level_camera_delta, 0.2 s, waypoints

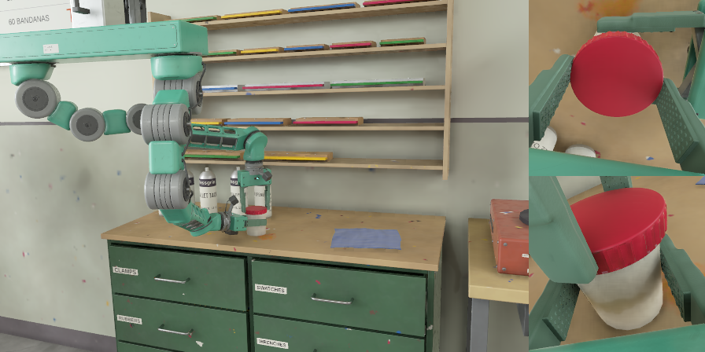R -37 458 1737, 78 16 60, 61 0 -79, 67. L -44 414 1730, 0 100 0, -94 0 -34, 77. Base. Camera 504, -1 17 99, 100 3 0

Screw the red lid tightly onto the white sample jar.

R499500500500499500495 L500500500500502500513 B500500500
